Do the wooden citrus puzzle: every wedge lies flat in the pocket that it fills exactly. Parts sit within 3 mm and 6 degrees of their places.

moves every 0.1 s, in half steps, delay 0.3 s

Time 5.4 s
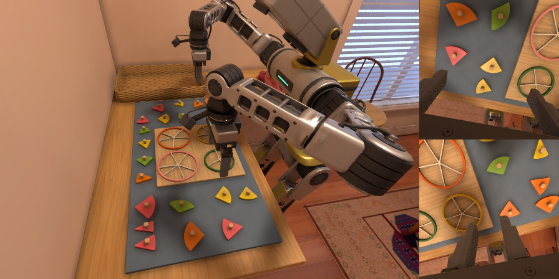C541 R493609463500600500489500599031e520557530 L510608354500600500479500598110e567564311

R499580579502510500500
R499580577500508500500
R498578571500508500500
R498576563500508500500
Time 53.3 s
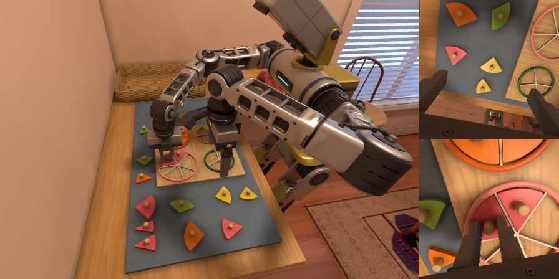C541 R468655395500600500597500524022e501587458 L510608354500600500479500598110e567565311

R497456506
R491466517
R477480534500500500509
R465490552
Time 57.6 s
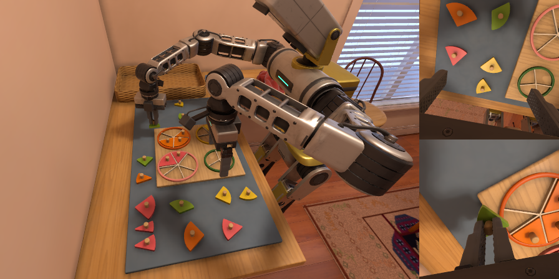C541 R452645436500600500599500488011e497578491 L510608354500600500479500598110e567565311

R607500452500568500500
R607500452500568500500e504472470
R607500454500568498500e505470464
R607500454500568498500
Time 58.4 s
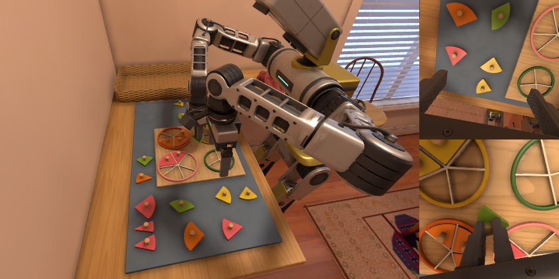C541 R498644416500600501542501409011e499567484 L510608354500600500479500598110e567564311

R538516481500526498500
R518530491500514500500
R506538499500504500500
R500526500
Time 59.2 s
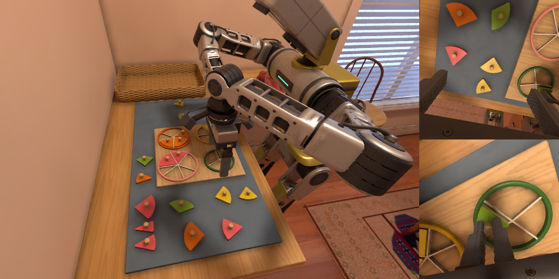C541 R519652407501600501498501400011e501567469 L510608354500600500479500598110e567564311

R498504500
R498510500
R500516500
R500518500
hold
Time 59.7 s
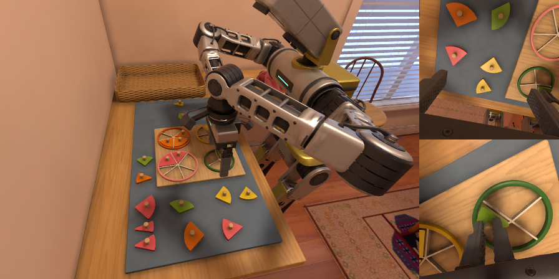C541 R519653407500600501498501400011e501567469 L510608354500600500479500598110e567564311

R500504500
hold
hold
R500500500
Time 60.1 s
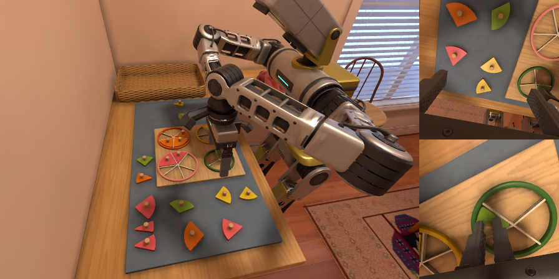C541 R519655407500600501498501400011e500568469 L510608354500600500479500598110e567564311

hold
hold
hold
R500500500500500500511
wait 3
R500492500
R500470500
R497458506
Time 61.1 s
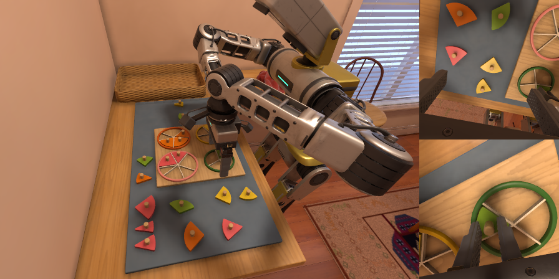C541 R519655407500600501498501400022e500568469 L510608354500600500479500598110e567564311

R491464517
R480478531500500500509
R463488552
R449494574
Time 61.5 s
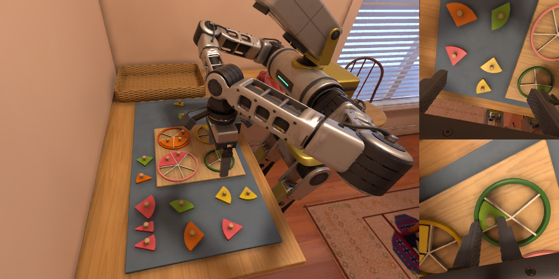C541 R518649408500600500498500400022e501566470 L510608354500600500479500598110e567564311

R442496587
R439498592500502500500
R437500592
R435500593e519506589
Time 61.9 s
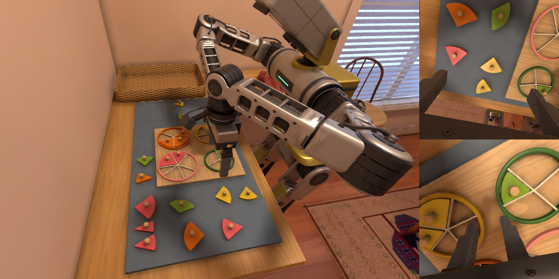C541 R509647420500600500498500400031e500564483 L510608354500600500479500598110e567564311

R435500593e524504584
R435500591
R437500592
R438502590
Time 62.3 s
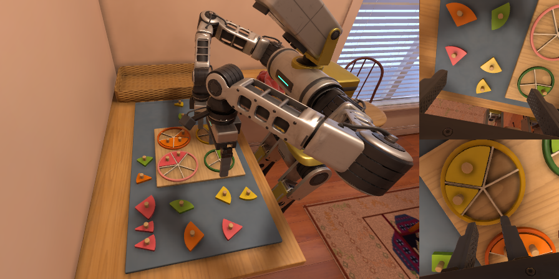C541 R496646441500600500497500400031e502565505 L510608354500600500479500598110e567564311

R443508583
R452518570
R466526548
R480528529
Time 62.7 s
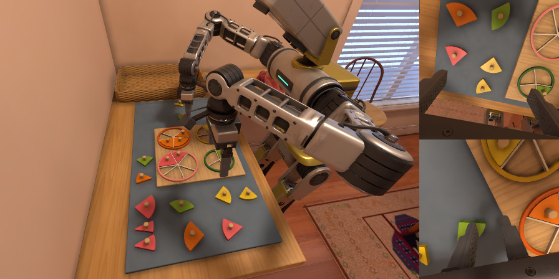C541 R482647460500600500497500400031e509568521 L510608354500600500479500598110e567564311

R491516513
hold
hold
hold
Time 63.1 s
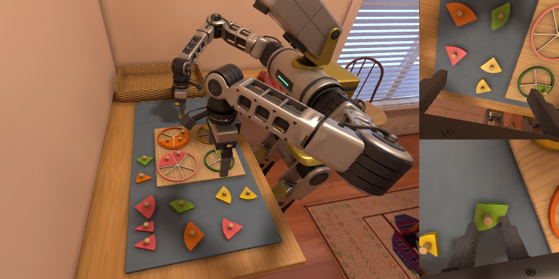C541 R476652470501600500497500400031e511572527 L510608354500600500479500598110e567564311

hold
R500520498
R500538498e492508490
R500534500
R500516500
R500506500
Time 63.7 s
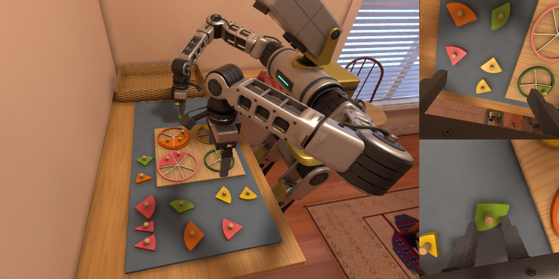C541 R475653470500600500497500400031e511573527 L510608354500600500479500598110e567564311

hold
hold
R500500500500500500469
hold
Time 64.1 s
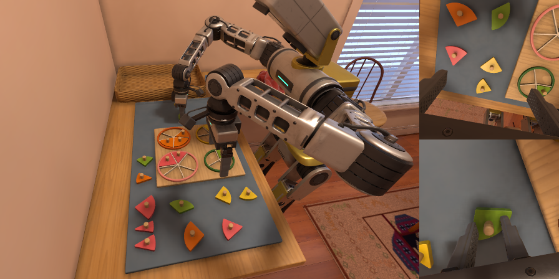C541 R475658470500600500497500400031e510574526 L510608354500600500479500598110e567565311

hold
hold
hold
hold
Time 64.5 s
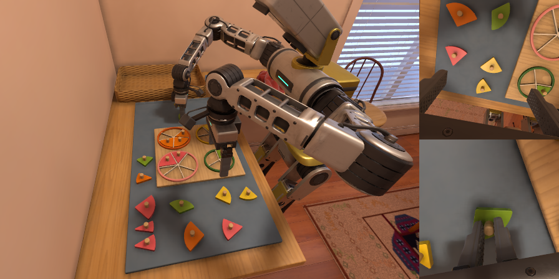C541 R475658470500600500497500400012e510574526 L510608354500600500479500598110e567565311

R500478500
R500456498500498500500
R508446489500490500500
R517448477500478500500
R526460458500458500500
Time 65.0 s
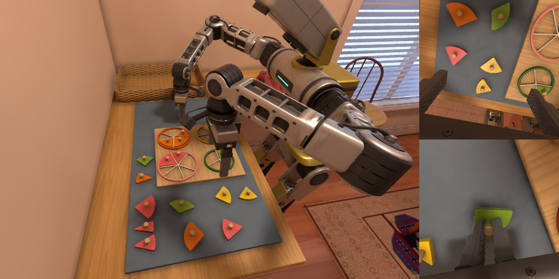C541 R475655470500600500497500400012e510573526 L510608354500600500479500598110e567565311

R538476442500440500500
R546488430500428500500e479484459
R552494422500422500500e474486446
R554498419500420500500e473490442
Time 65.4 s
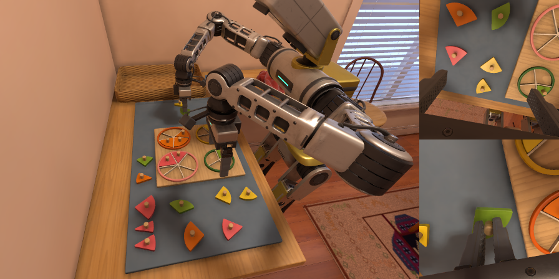C541 R480645463500600500520500402012e511569525 L510608354500600500479500598110e567565311

R554500419500420500500
R554500419498418500500
R554500419498418498500
R553500419500418498500
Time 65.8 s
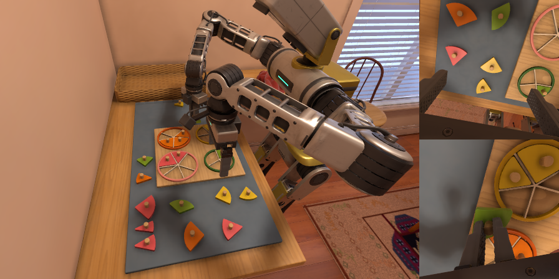C541 R491644446499600501571501430012e506566514 L510608354500600500479500598110e567564311

R553502419500420500500
R554500419500420500500e490498417
R554500421498418500500
R552500420498418500500
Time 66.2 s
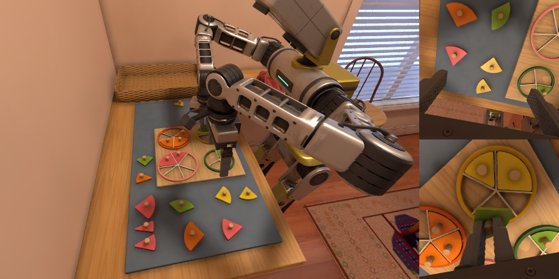C541 R503644428500600501599500485012e500567499 L510608354500600500479500598110e567564311

R552500420500420500500
R549502426500426500500
R543506435500434500500
R532512453498452500500
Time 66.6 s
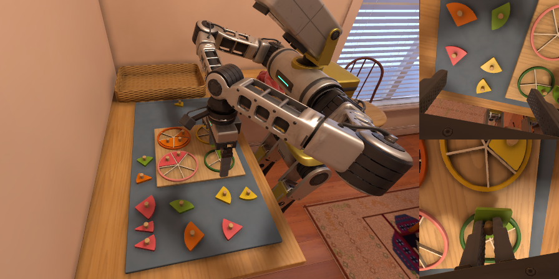C541 R515644411500600500589500545012e499568480 L510608354500600500479500598110e567565311

R520518469498468500500
R509530485
R503538496500496500500
R500526500
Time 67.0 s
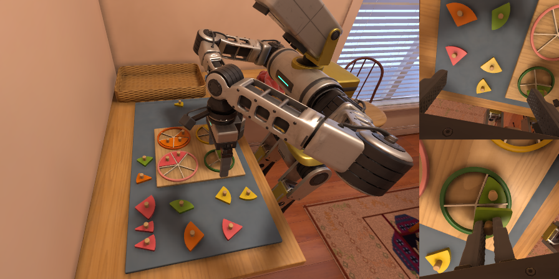C541 R523646398500600500562500578012e501571465 L510608354500600500479500598110e567565311

R500510500
hold
hold
R500502502
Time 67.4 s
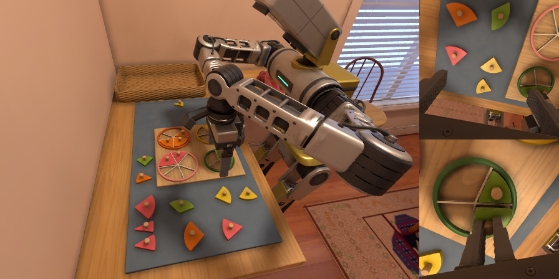C541 R524652397500600500559500581012e501575462 L510608354500600500479500598110e567565311

R500506502
R500514500
R500518500
R500512500
R500504500
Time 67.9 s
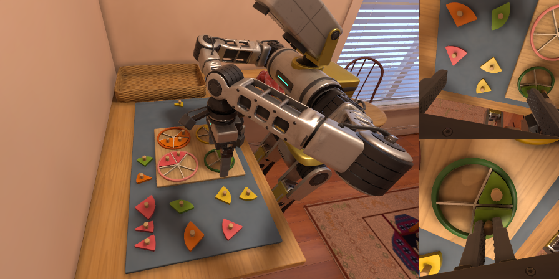C541 R524653397500600500559500581012e501576462 L510608354500600500479500598110e567565311

hold
hold
R500502500500500500510
hold
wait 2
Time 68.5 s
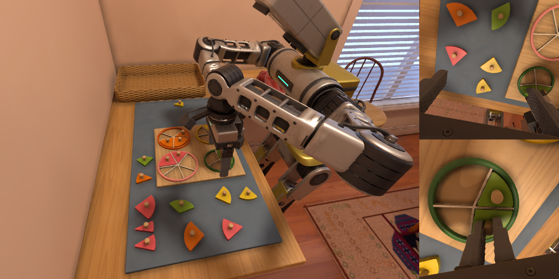C541 R524655398500600500559500581012e501577462 L510608354500600500479500598110e567565311

R500486500
R500464500
R497456507
R490468518e497474524
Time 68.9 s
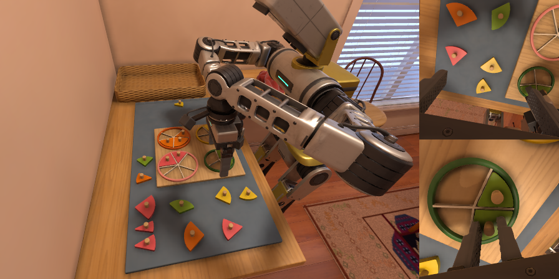C541 R524656398500600500559500581022e501577462 L510608354500600500479500598110e567565311

R478480539500500498509
R465490563
R455494583500502500500
R449496594
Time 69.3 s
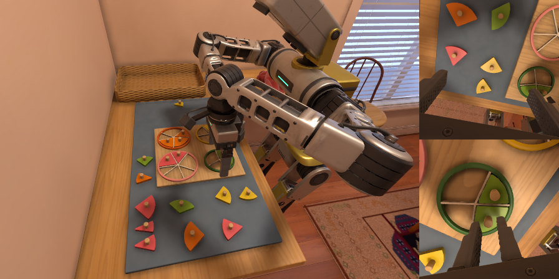C541 R523648399500600500559500581022e500573465 L510608354500600500479500598110e567564311

R446498600
R446500601502502500500
R446500600e518494607
R446500600
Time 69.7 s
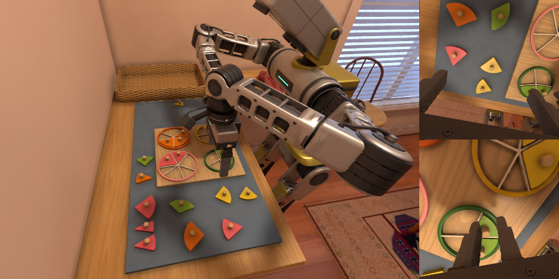C541 R512646419500600500560501580029e498571490 L510608354500600500479500598110e567564311

R448500600500502500500
R446500601
R446500601502502500500
R446500601502502500500e545508574
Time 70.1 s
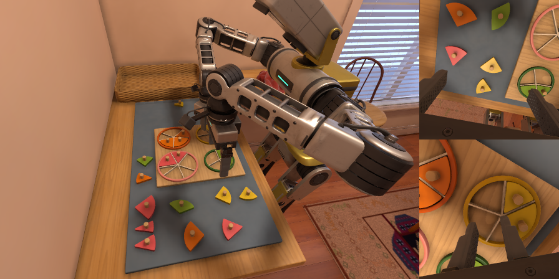C541 R502646438500600500560500580031e501571507 L510608354500600500479500598110e567564311

R446500600e547510570
R446500600e545512560
R446500601502502500500e543514551
R446500601e541510543
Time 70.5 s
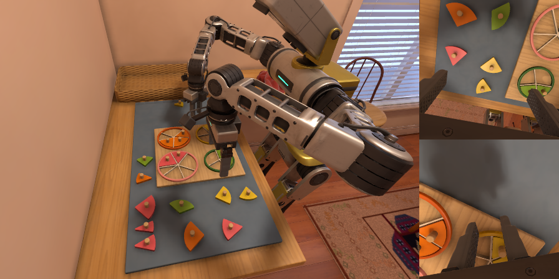C541 R490646460500600500562500579031e511573527 L510608354500600500479500598110e567564311

R449504596500502500500
R453508587
R462518570
R474528548
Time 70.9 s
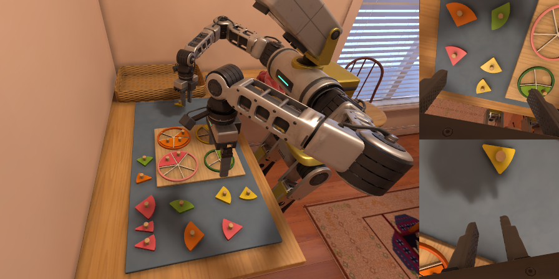C541 R478646482500600500563500578031e520576539 L510608354500600500479500598110e567565311

R486526528
R494514511
hold
hold
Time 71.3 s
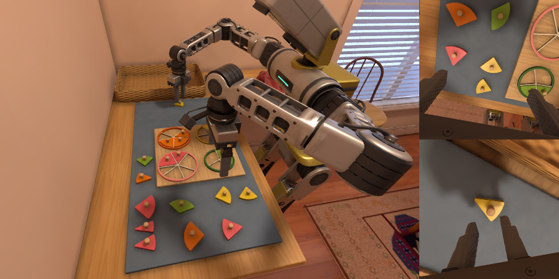C541 R470650497500600499563500578031e524579542 L510608354500600500479500598110e567565311

hold
hold
R500520500
R500538498502502500500
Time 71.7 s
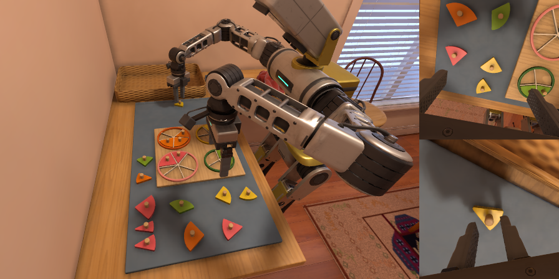C541 R469652499500600500563500578031e524580542 L510608354500600500479500598110e567565311

R500534500
R500518500
hold
hold
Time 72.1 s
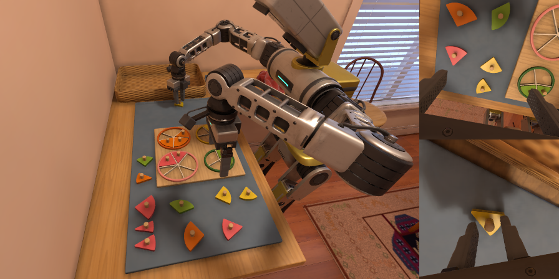C541 R469657498500600501563500577031e523581542 L510608354500600500479500598110e567565311

R500500500500500500469
hold
hold
hold
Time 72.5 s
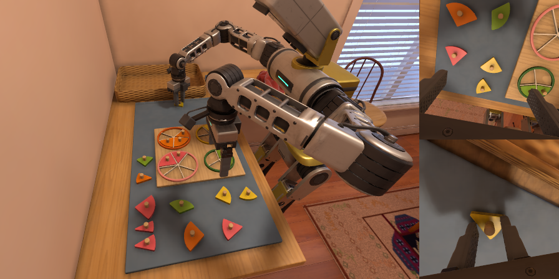C541 R469658498500600501564500577031e523582542 L510608354500600500479500598110e567565311

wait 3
R500478500
R502456498
R509446487500506500500
R518448471500512500500e504478501
